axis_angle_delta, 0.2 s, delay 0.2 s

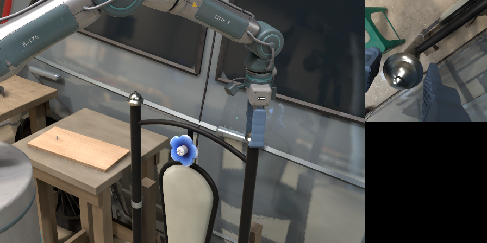R 376 -616 993, -1 1 -100, 98 19 -1, 58. Base. Camera -802 -616 1623, 88 14 -46, 17 -99 3

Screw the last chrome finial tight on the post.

position: -1.6 1.9 0.0; rotation: 0.01 -0.01 1.00 54.8
base: 0.0 0.0 0.0
